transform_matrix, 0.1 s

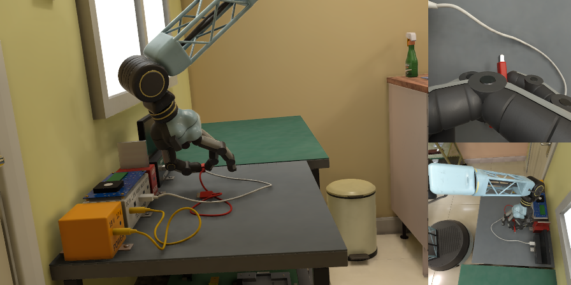R 805 -258 858, -43 -38 -82, -89 34 31, 3, tips 0 -9 163, 30 -54 61, 0 17 175, -30 73 178. Camera 1006 783 1126, -22 -96 -20, -97 24 -10
matrix: -0.163 -0.890 -0.426 0.805 -0.862 0.338 -0.377 -0.258 0.480 0.305 -0.822 0.858; gripper: 0.003; thumb: 0.000 -0.009 0.163; index: 0.030 -0.054 0.061; middle: 0.000 0.017 0.175; ring: -0.030 0.073 0.178

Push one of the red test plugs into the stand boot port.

matrix: -0.163 -0.889 -0.428 0.806 -0.862 0.339 -0.377 -0.258 0.480 0.308 -0.822 0.858; gripper: 0.000; thumb: 0.000 -0.006 0.161; index: 0.030 -0.053 0.060; middle: 0.000 0.008 0.171
